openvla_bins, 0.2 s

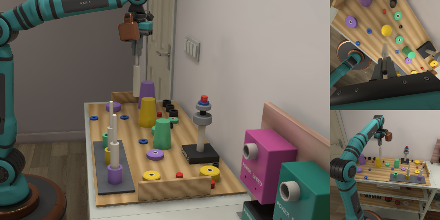R -111 -228 1470, -4 94 34, 95 15 -29, 11. Base. Camera 1436, 4 -94 -33

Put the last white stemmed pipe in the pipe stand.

114 142 96 128 136 132 15 128 128 128
